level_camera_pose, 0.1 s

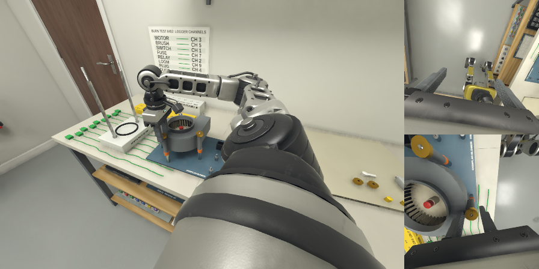R -147 334 422, 0 100 0, -23 0 -97, 35. L -304 47 -131, 0 100 0, 40 0 91, 110. Base. Head -66 38. Camera 489, 0 61 79, 100 0 0
R463583356500600500477500403035 L424512217500600500540500591110 B500500500 E500500

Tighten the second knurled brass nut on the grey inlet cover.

hold
